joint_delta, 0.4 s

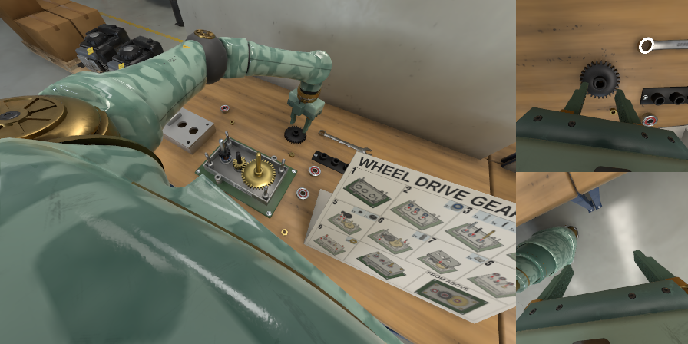R joints 170 37 108 132 30 10 -111, 120 -527 129, 0 -1 -100, 1 -100 1, 110. L joints 84 31 -95 67 113 -91 58, 571 230 64, 0 0 -100, -12 -99 0, 50. Torso joints 369. Base. Head 40 60. Camera 106 43 539, 38 32 -87, 64 -77 0

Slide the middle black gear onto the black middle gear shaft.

L479494502482480522482500
